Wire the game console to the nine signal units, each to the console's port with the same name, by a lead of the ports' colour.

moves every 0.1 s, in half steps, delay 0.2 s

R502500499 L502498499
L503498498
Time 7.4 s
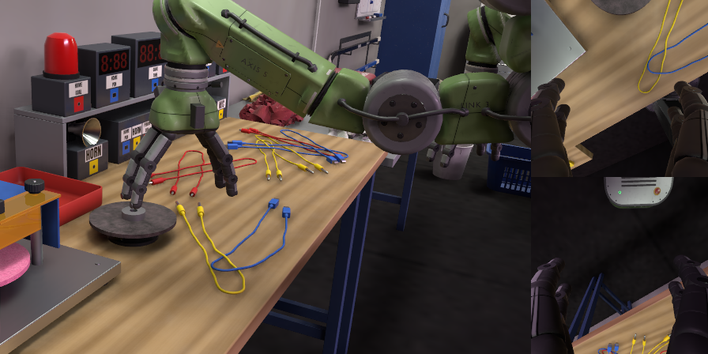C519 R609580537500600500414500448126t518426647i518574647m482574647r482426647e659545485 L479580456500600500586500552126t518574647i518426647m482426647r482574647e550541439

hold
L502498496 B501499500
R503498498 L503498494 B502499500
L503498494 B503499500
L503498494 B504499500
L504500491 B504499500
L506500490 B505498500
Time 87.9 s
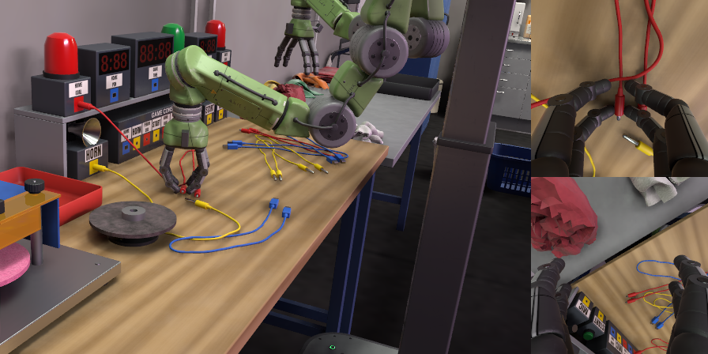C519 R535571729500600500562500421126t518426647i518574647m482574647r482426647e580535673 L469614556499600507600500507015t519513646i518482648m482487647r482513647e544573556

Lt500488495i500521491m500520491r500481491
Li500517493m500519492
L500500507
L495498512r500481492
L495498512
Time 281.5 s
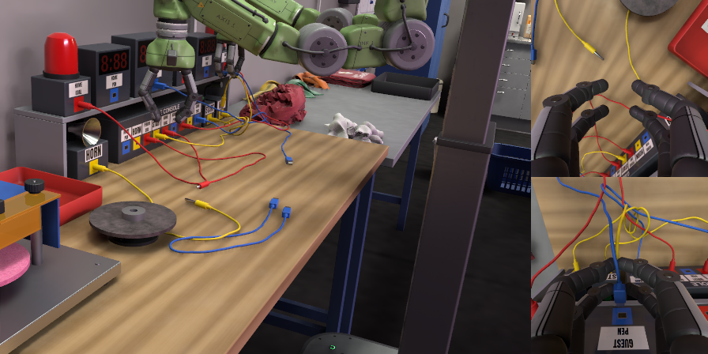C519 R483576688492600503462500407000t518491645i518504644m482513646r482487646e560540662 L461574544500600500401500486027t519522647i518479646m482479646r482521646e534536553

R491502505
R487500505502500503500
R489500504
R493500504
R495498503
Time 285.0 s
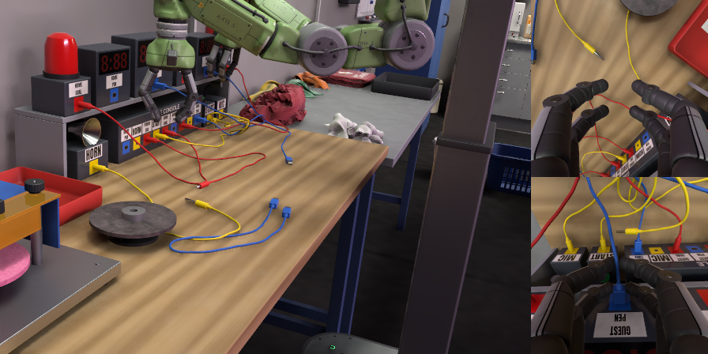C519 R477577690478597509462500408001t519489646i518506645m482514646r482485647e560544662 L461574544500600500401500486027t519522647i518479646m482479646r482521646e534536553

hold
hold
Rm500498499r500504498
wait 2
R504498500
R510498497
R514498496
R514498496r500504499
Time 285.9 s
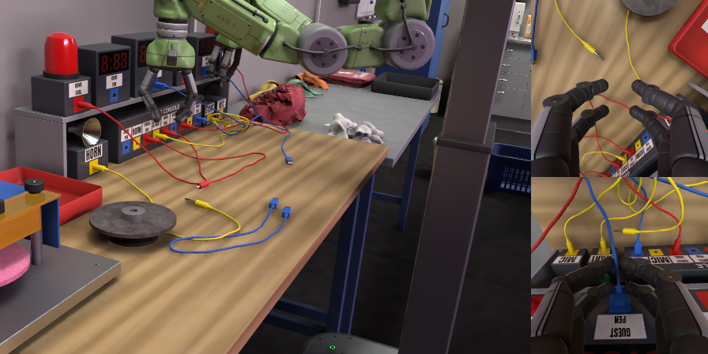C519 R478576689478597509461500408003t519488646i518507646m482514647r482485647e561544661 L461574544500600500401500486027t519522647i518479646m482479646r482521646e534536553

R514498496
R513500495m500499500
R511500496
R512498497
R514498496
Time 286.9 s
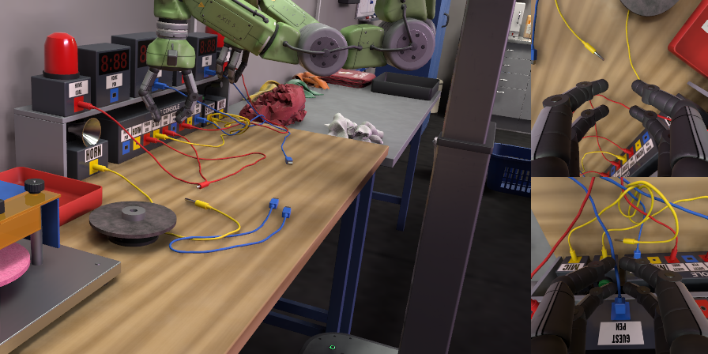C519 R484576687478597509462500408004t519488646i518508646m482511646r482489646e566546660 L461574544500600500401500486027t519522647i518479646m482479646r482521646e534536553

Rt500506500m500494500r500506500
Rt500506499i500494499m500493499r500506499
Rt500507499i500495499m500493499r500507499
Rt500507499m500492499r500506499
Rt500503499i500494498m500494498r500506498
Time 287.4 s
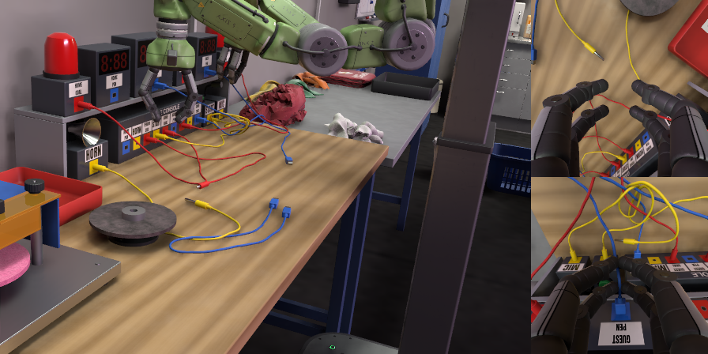C519 R484576687478597509462500408000t519493648i518505648m482508648r482491648e566546660 L461574544500600500401500486027t519522647i518479646m482479646r482521646e534536553

Rt500504498i500492497m500493497r500507497
Rt500504498m500492497r500508497
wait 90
Ri500493497m500493497
Rt500500499i500498498m500497498r500503498
Rt500492499i500508498m500506498r500495498
Rt500487499i500514498m500512498r500489498
Rt500488499i500514499m500513498r500488498
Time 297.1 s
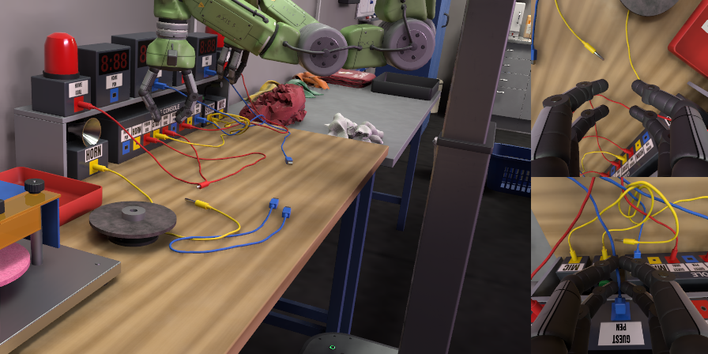C519 R484576687478597509462500408000t519491648i518506648m482509648r482491648e566546660 L461574544500600500401500486027t519522647i518479646m482479646r482521646e534536553

Rr500491500
Ri500505500m500504500r500496500
hold
hold
R504494500
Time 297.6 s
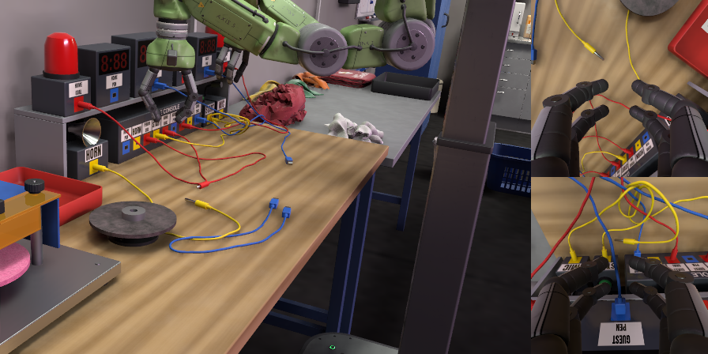C519 R484576687478597509462500408025t519480647i518520647m482521647r482480647e566546660 L461574544500600500401500486027t519522647i518479646m482479646r482521646e534536553

R506490499
R506482499
R509476495
R515476486
R520484472499500498500
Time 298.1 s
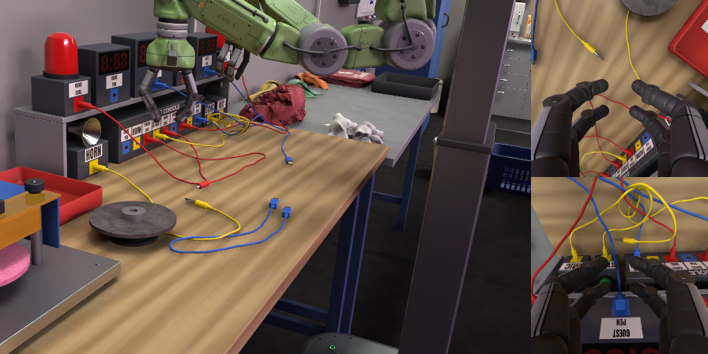C519 R485573687478597509462500408025t519480647i518520647m482521647r482479647e566544660 L461574544500600500401500486027t519522647i518479646m482479646r482521646e534536553

R509500444497494490500
R489520423494488482500
R467538420492484479500
R453552428492484479500
R450560446493486481500
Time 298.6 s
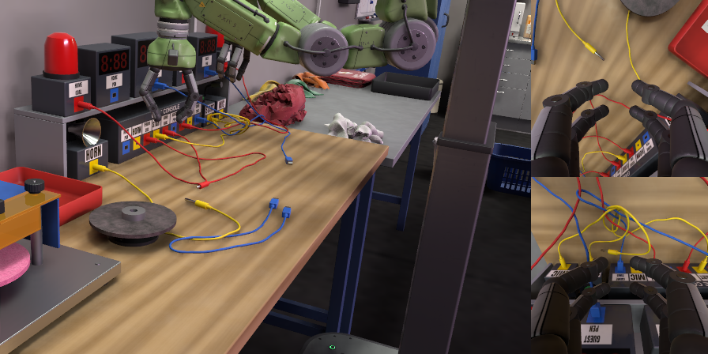C519 R483576671488599505469500405025t519479647i518520647m482521647r482479647e562542656 L462574544499600500401499486027t519522647i518479646m482479646r482521646e534537553

R453562463494488482500
R466548483
R482532497
R494516501499500503500
hold
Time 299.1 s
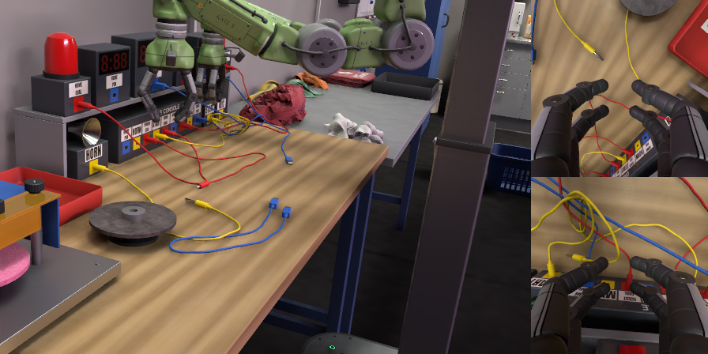C519 R472590662501600500476500403025t519479647i518520647m482521647r482479647e548541654 L461574544500600500401500486027t519522647i518479646m482479646r482521646e534536553

hold
hold
R502518503
R504534502500498500500t500503500i500497500m500497500r500503500
R504538502t500503499i500496499m500496499r500504499
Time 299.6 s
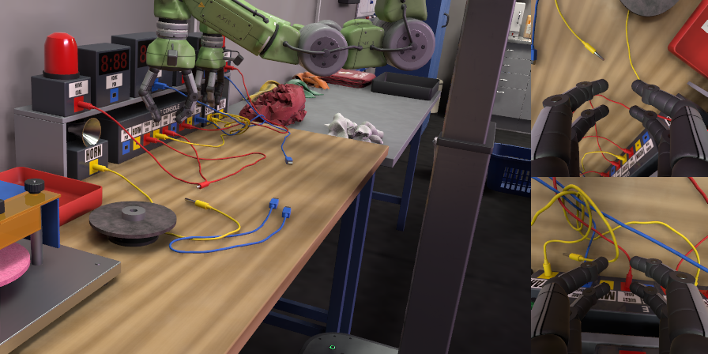C519 R472593663500600500477500403025t519480647i518520647m482521647r482479647e548542654 L461574544500600500401500486027t519522647i518479646m482479646r482521646e534536553

R504530502t500509497i500487496m500487496r500513496
R503516501t500504500i500496500m500496500r500504500
R503506501i500497501m500497501r500503501
Ri500503502m500503502r500497502
Rt500506497i500490496m500489496r500510496
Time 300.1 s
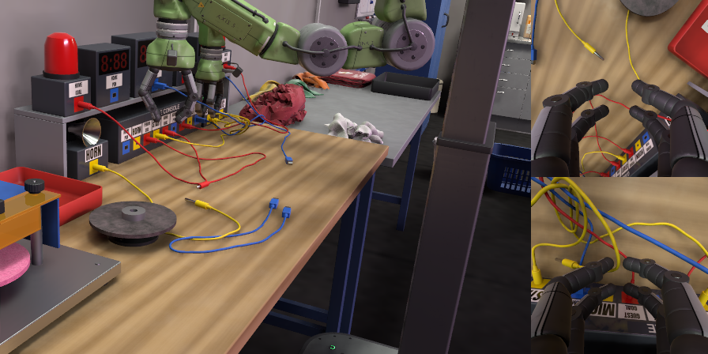C519 R472599663500600500477500403012t519486646i518513646m482514646r482486646e549544654 L461574544500600500401500486027t519522647i518479646m482479646r482521646e534536553

Rt500501500i500499500m500498500r500501500
Rt500503501i500497501m500497501r500503501
Ri500500502m500500502r500500502
Rt500503501i500498501m500497501r500503501
Rt500505500i500496500m500495500r500505500
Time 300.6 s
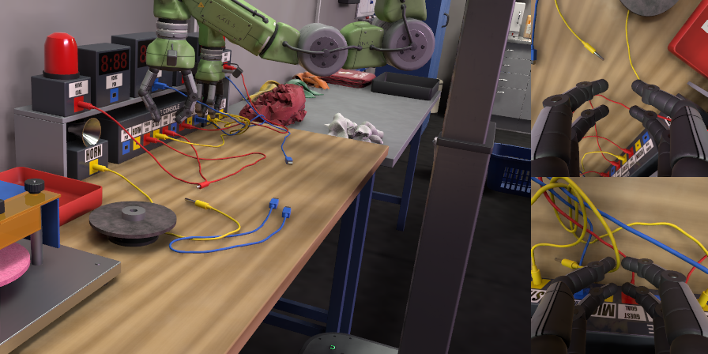C519 R472599663500600500477500403005t519489647i518510646m482510647r482490646e549545654 L461574544500600500401500486027t519522647i518479646m482479646r482521646e534536553

Rt500505500i500496500m500495500
Rt500506500i500495500m500495500r500505500
Rt500506500i500494500m500494500r500505500
Rt500508499i500493499m500494499r500506499
Rt500506498i500494498m500495498r500505498
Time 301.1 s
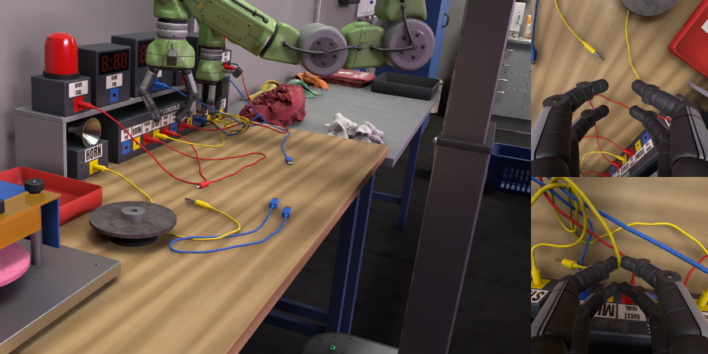C519 R472599663500600500477500403000t519492648i518509648m482506648r482493648e549545654 L461574544500600500401500486027t519522647i518479646m482479646r482521646e534536553

Rt500515493i500481491m500482491r500518491
Rt500523487i500469482m500470482r500530483
Rt500528483i500463476m500464476r500535477
hold
R504498500i500464477
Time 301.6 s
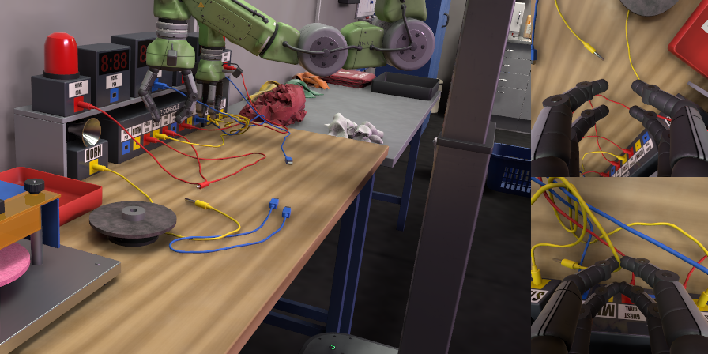C519 R472599663500600500477500403000t519495648i518508648m482504648r482495647e549545654 L461574544500600500401500486027t519522647i518479646m482479646r482521646e534536553

Rt500523486m500466477
R503498501
hold
hold
hold
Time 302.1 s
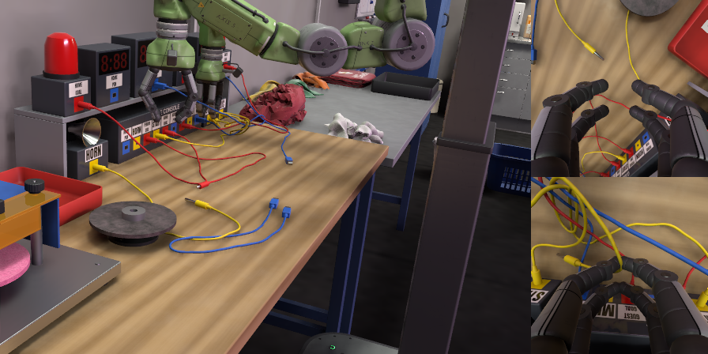C519 R472599663500600500477500403000t519497647i518506647m482504647r482495647e549545654 L461574544500600500401500486027t519522647i518479646m482479646r482521646e534536553

R507478500
R511458498
R517446497
R523444496
R533446492
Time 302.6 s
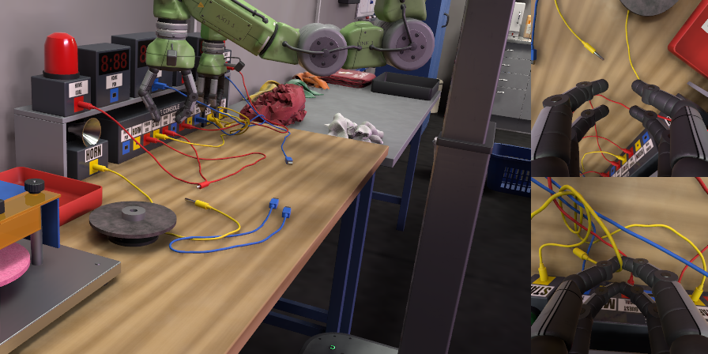C519 R474592662500600500477500403000t519497647i518506647m482504647r482495647e550543654 L461574544500600500401500486027t519522647i518479646m482479646r482521646e534536553

R545452490
R555462486
R560472483
R564484483e553494492 Le498502501
R567496484
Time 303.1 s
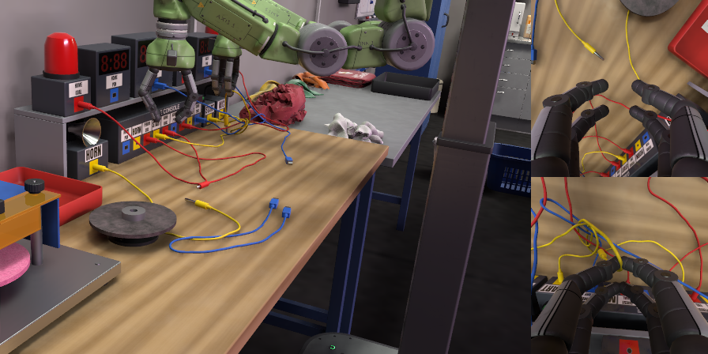C519 R486580659499600500477500403000t519497647i518506647m482504647r482495647e560540652 L461574544500600500401500486027t519522647i518479646m482479646r482521646e534536553

R563506481
R556510481
R543508486
R530508492
R516504495
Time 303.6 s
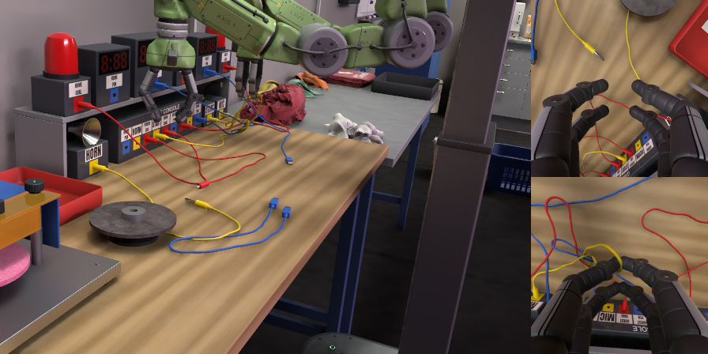C519 R501581653499600500477500403000t519497647i518506647m482504647r482495647e575542650 L461574544500600500401500486027t519522647i518479646m482479646r482521646e534537553

R506502499499500498500
hold
hold
hold
R521492497500488500500
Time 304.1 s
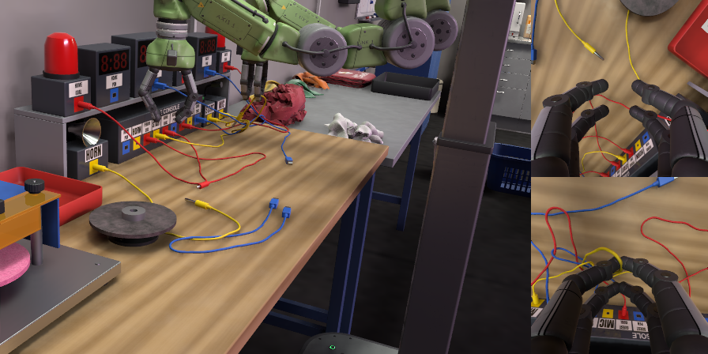C519 R502582653500600500477500403000t519497647i518506647m482504647r482495647e576543650 L461574544500600500401500486027t519522647i518479646m482479646r482521646e534537553

R537486492500474500500
R538488494500466500500
R531494498500464500500
R523498503500462500500
R515500505500462500500e510504501
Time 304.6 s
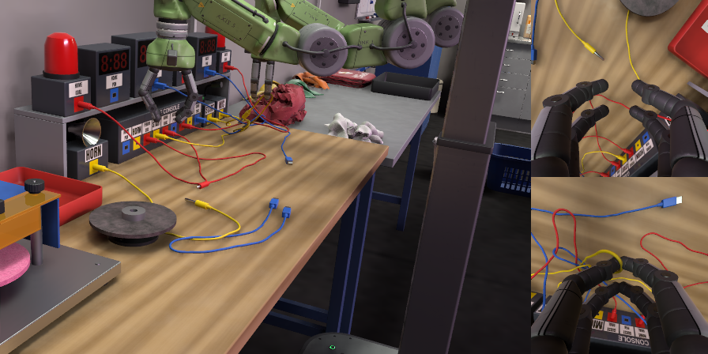C519 R509580652500600500500500400000t519497647i518506647m482504647r482495647e583541649 L461574544500600500401500486027t519522647i518479646m482479646r482521646e534537553

R511500507499464498500e504508502
R510500508499464498500
R510500508500464500500
R511502507500464500500e507502500
R510504508500462500500e505504501
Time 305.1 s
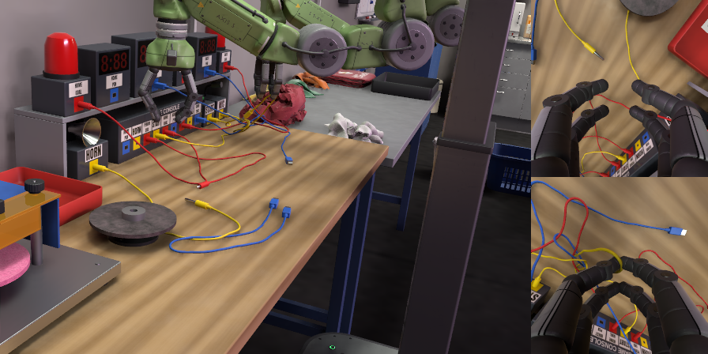C519 R512580653500600500538500407000t519497647i518506647m482504647r482495647e585541650 L461574544500600500401500486027t519522647i518479646m482479646r482521646e534537553

R507506508500464500500e505504501
R507508508500464500500e505504501
R507510508500464500500e505508501
R507512508501464502500e507508500
R507514508501462502500e507506500
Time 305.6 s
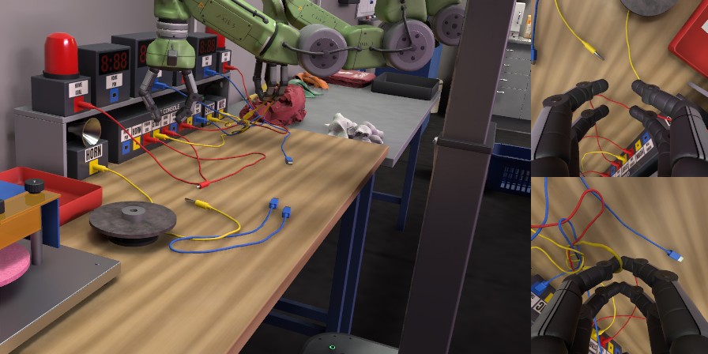C519 R514582655500600500564499424000t519497647i518506647m482504647r482495647e587543650 L461574544500600500401500486027t519522647i518479646m482479646r482521646e534537553

R507518508500462500500
R507520508500464500500
R507522508500464500500
R508522509500464500500
R509526511500464500500
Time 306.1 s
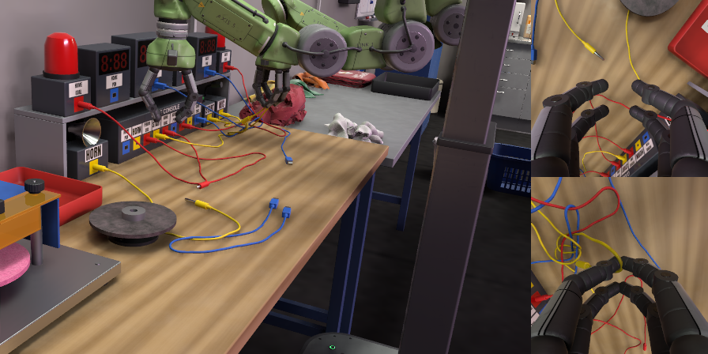C519 R515587657500600500587500450000t519497647i518506647m482504647r482495647e589544650 L461574544500600500401500486027t519522647i518479646m482479646r482521646e534537553

R509528511500464500500
R509528511501468502500
R508524509501476502500
R506514506500488500500
hold
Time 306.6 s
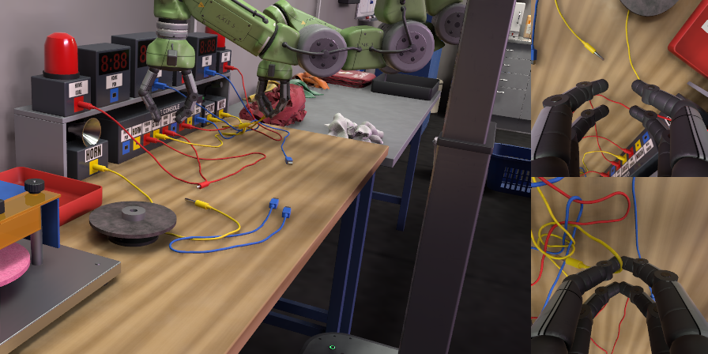C519 R517595660500600500598500479000t519497647i518506647m482504647r482495647e592546650 L461574544500600500401500486027t519522647i518479646m482479646r482521646e534537553

R501500502
hold
hold
hold
R510500485500504500500
R516502468500508500500
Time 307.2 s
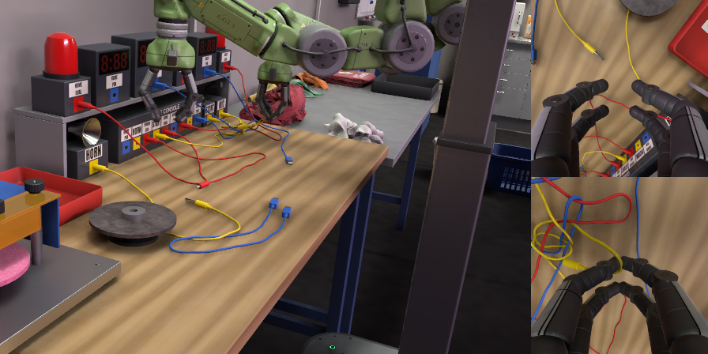C519 R517595660500600500598500480000t519497647i518506647m482504647r482495647e592547650 L461574544500600500401500486027t519522647i518479646m482479646r482521646e534537553

R518506452500512500500
R519514442498516501500
R516524441498518501500
R514534445500518500500
R510542457500518500500
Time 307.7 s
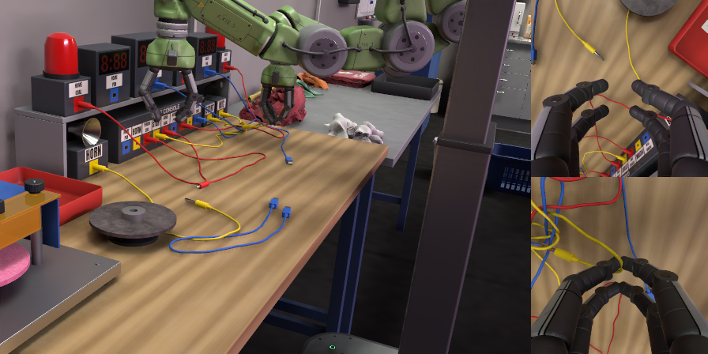C519 R520599647500600500595500468000t519497647i518506647m482504647r482495647e596550649 L461574544500600500401500486027t519522647i518479646m482479646r482521646e534537553

R508546470498518501500
R504542484498514501500
R503536494
R503520498500502500500
hold
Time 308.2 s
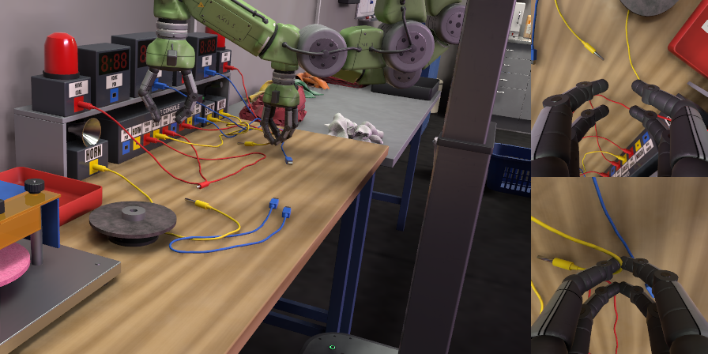C519 R521609640500600500590500456000t519497647i518506647m482504647r482495647e598556648 L461574544500600500401500486027t519522647i518479646m482479646r482521646e534537553

hold
hold
hold
Ri500466478
Rt500514491i500476486m500477485r500523486
Rt500496497i500498495m500499495r500502495
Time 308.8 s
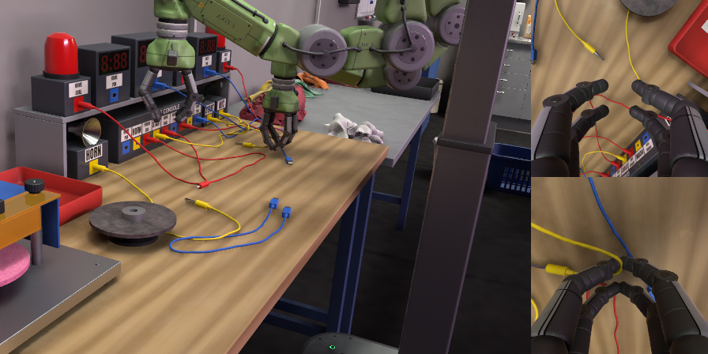C519 R521611640500600500590500456000t519497647i518506647m482504647r482495647e598556648 L461574544500600500401500486027t519522647i518479646m482479646r482521646e534537553

Rt500484500i500513499m500515499r500486499
Rt500483500i500517500m500516500r500484500
Ri500515502
Rt500495500
hold
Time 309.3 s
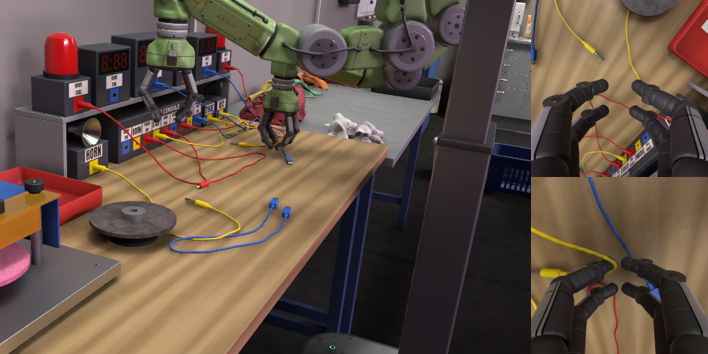C519 R521611640500600500590500456020t519481646i518517646m482516646r482483646e598556648 L461574544500600500401500486027t519522647i518479646m482479646r482521646e534537553

R502502499
R498508501
R497512502
R493508504
R491502505
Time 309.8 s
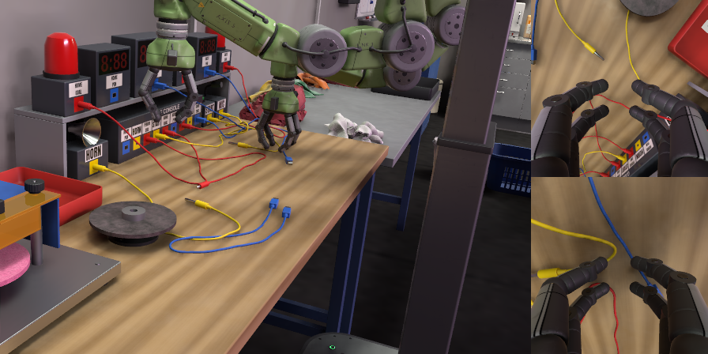C519 R521612640500600500590500456027t519479646i518521647m482521647r482479647e597557648 L461574544500600500401500486027t519522647i518479646m482479646r482521646e534537553

R493492504
R496482505
R494470506
R493458504500504500500
R493454504500516500500
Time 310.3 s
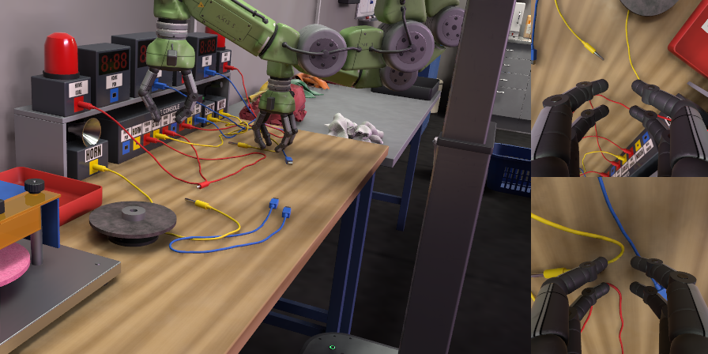C519 R519610641500600500590500456027t519479646i518521647m482521647r482479647e595556648 L461574544500600500401500486027t519522647i518479646m482479646r482521646e534537553

R495456503500526500500
R497472502500520500500
hold
hold
hold
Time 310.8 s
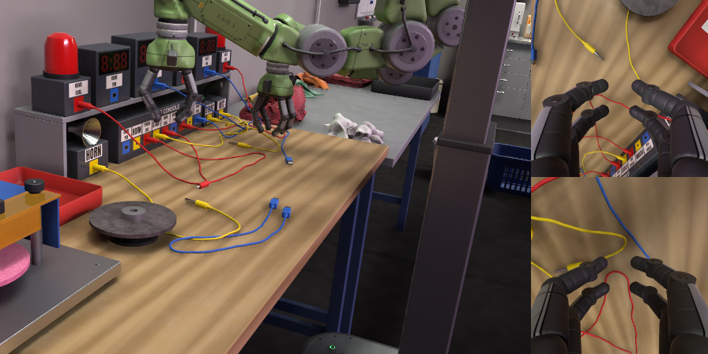C519 R517601642500600500583500444027t519479646i518521647m482521647r482479647e592553648 L461574544500600500401500486027t519522647i518479646m482479646r482521646e534537553

R494496506500508500500t500502500i500497499m500496499r500504499
R486492511500520500500t500509497i500486495m500486495r500514495
R479494515500544500500t500503500i500495499m500495499r500505499
R474500515500566500500t500510497i500485495m500486495r500515495
R474504515500578500500t500496502i500507503m500507503r500493503
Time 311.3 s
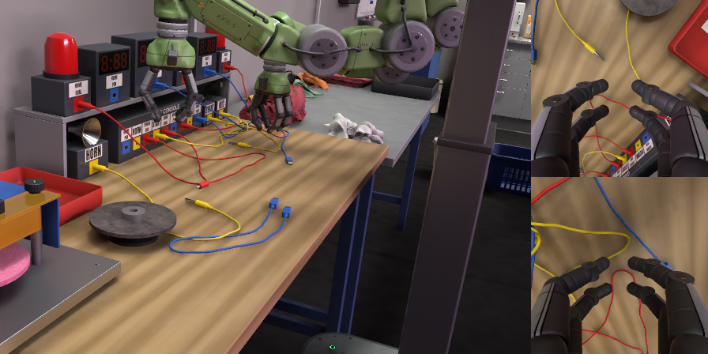C519 R514600644500600500572500430013t519484645i518513644m482512644r482487644e589553648 L461574544500600500401500486027t519522647i518479646m482479646r482521646e534537553

R475506517502580499500
R477510516502580499500m500510503e473506502
R480514514500578500500
R484518512500576500500
R487520510500568500500
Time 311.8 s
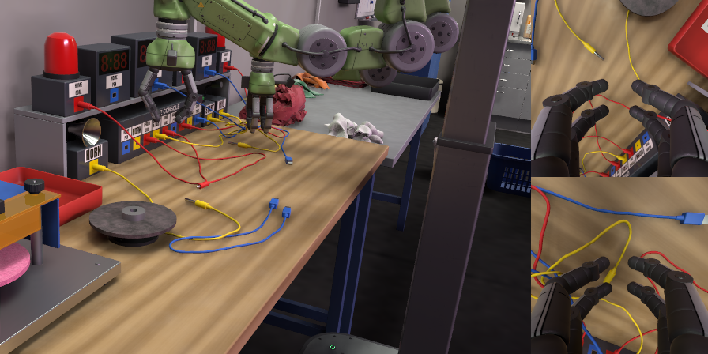C519 R507603648502600500506500400023t519481647i518519647m482519647r482481647e581556649 L461574544500600500401500486027t519522647i518479646m482479646r482521646e534537553

R492520507500548500500
R498516504501526502500
R501510502501510502500
hold
hold
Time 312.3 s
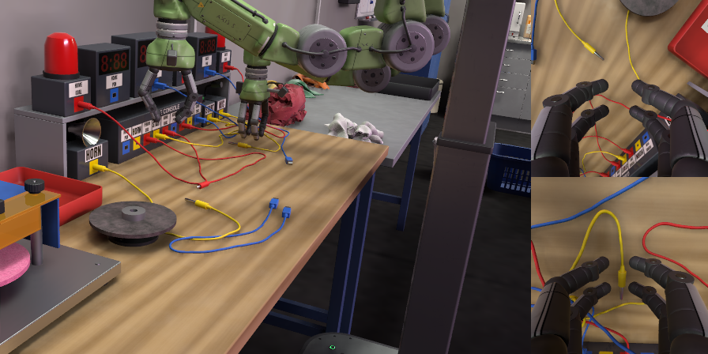C519 R504607649502600500468500405023t519481647i518520647m482519646r482480647e579559649 L461574544500600500401500486027t519522647i518479646m482479646r482521646e534537553

hold
R502516496498504501500
R505532492498506501500t500503500i500497500m500498500r500503500
R506532494500504500500t500506500i500495500m500495500r500506500
R503524498500502500500i500495500
R503518501t500506500i500495500m500495500r500506500
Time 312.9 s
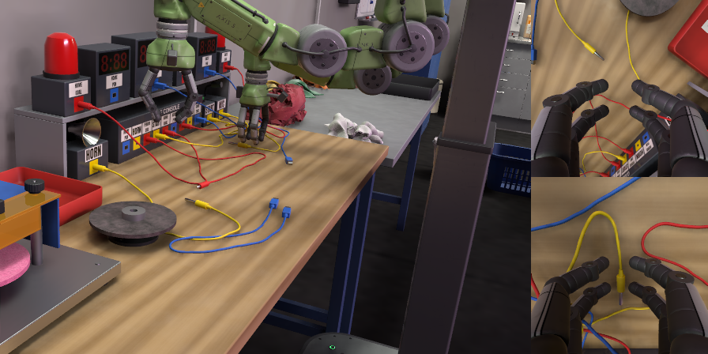C519 R505612648502600499466500406021t519482647i518519647m482519646r482481647e580562649 L461574544500600500401500486027t519522647i518479646m482479646r482521646e534537553

R503516501i500495500m500495500r500504500
R503512501t500504498i500494498m500495498r500506498
Rt500507496i500489495m500489495r500512495
R503514501t500511494i500484492m500483492r500518492
Rt500510496i500486494m500482493r500518493
